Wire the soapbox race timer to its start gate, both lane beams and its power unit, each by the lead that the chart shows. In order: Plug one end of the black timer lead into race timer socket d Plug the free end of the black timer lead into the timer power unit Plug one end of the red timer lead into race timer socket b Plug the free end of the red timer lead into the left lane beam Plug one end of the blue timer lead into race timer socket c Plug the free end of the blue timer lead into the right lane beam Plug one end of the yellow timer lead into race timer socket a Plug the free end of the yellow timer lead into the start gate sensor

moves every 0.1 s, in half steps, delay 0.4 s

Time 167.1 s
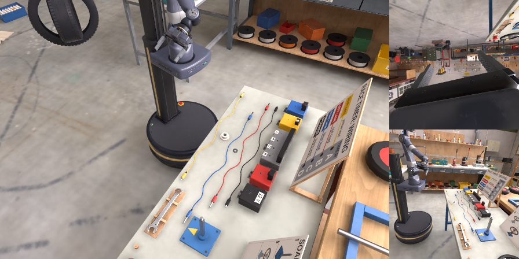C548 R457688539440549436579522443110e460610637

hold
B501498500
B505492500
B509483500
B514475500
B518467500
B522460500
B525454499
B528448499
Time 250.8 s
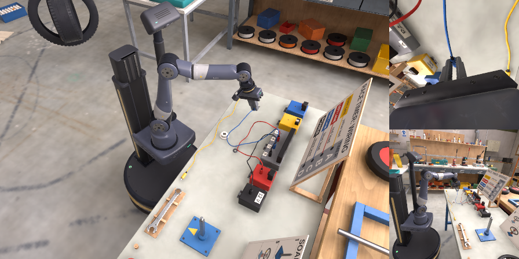C548 R567747504534594490424533555012e463686514

R559480510450480509500
R563484515450476512500
R563490515452474513500
R563494518454472517500
R563496515457470519500
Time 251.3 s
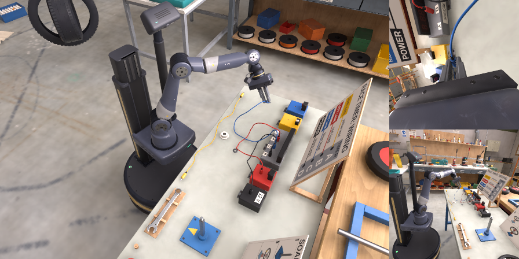C548 R581737505535578449418552523012e477691521

R564498513461468521500
R567500513463466525500
R565500511466466528500
R561504506471466528500
R557508503474468526500
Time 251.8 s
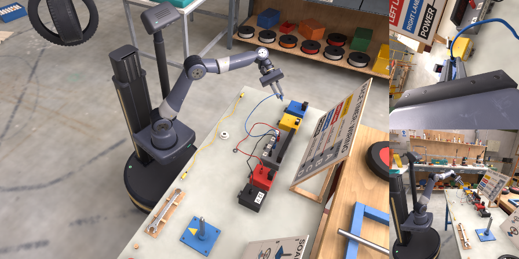C548 R599734509542557429411541480012e492701529

R542514500483478520500
R526520498492488511500
R511516498497494505500
R501508498
R497504498
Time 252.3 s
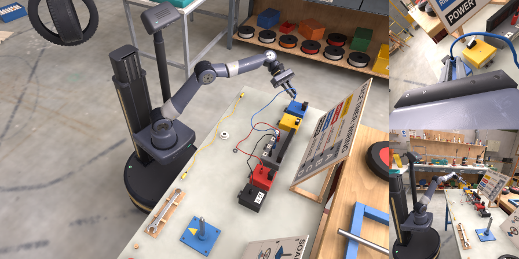C548 R617736512552547428417507445012e504711532

R497504498
hold
hold
R497498500
hold
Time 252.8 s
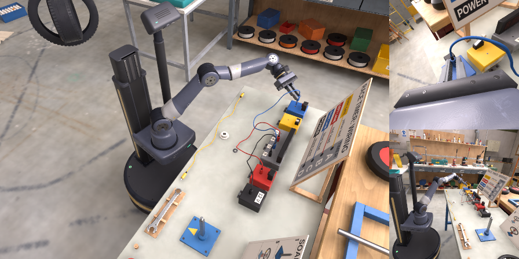C548 R620740512553547429420500440012e507714532

R497500500
R497506500
R499514502
R499518502
R497516500
R497508500
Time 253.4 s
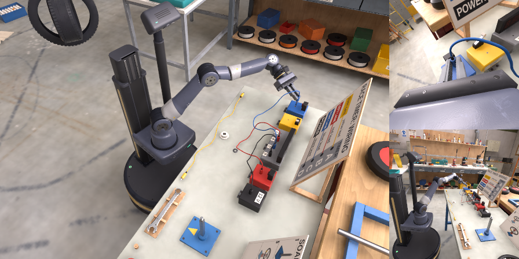C548 R620741512553547429420500440012e507714532

hold
hold
hold
R498514499
R498528499
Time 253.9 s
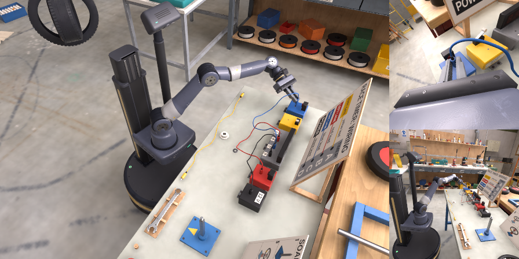C548 R620744512553547429420500440012e507714532

R500536500
R500538500
R500534500
hold
hold
R500510500
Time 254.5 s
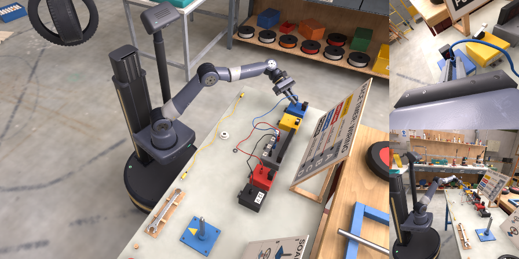C548 R620748512553546429420500440012e507714532

R501504498
R501500498
R498494499
hold
hold
R500494500501500498515
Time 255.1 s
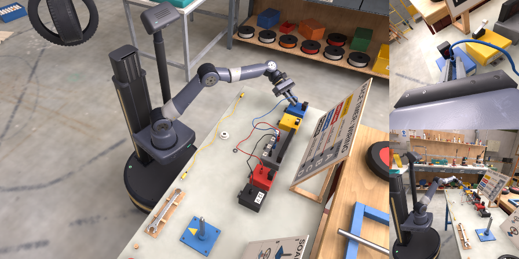C548 R620750512553546429420500440012e507714533

hold
hold
hold
R492494504500500500503
R482482515
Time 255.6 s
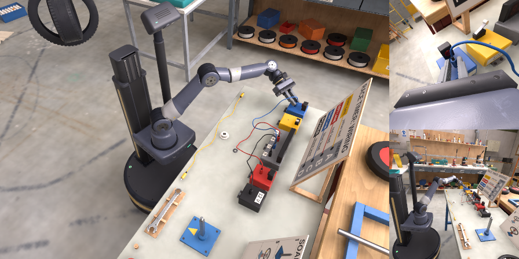C548 R620750513553547429420500440022e507714532

R467466526499496504500
R449450538499490512500
R428442533499484519500
R414442518500478524500
R406450495501476530500
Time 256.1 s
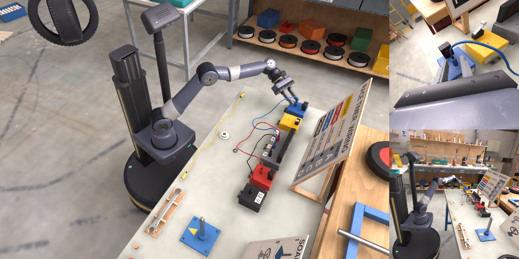C548 R618747515553547430420500440030e506713533

R401460474501476533500
R401472457499476533500
R403480447499474533500
R405484441500474532500
R405488436501476533500
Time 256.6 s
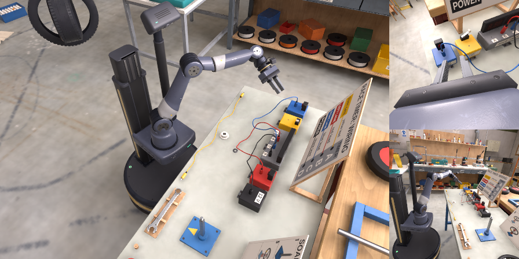C548 R597733519554558439435484426030e487697530

R407492435501476533500
R409494431500476532500
R408494429499474533500
R408498429499474533500
R408500429499476533500
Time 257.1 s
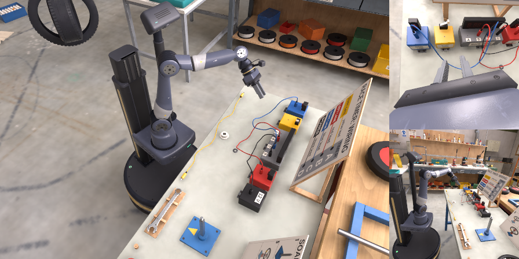C548 R571729504548573451462467414030e461686519

R411500428499476533500
R412502426499474533500
R411504425499474533500
R411506425499474533500
R412508424499474533500
